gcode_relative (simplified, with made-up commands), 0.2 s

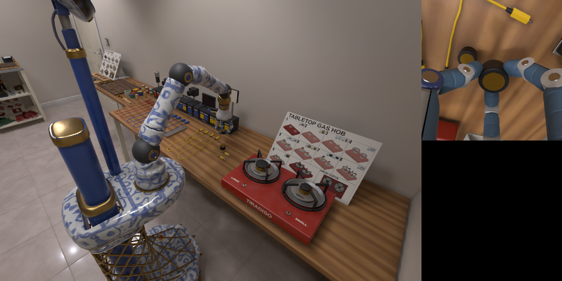R 560 91 100, 2 0 -100, 100 1 2, 27, tips 0 -20 146, 20 12 146, -19 11 146. Base. Camera -139 -696 731, 51 66 -56, 80 -60 1

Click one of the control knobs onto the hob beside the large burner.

G91 G1 X-39.1 Y-31.5 Z13.9 A0.0 B0.0 C0.0 S11.6
M100 (thumb) 0.0 3.0 -2.0
M100 (index) -2.1 -2.1 -2.1
M100 (middle) 2.1 -1.0 -2.0
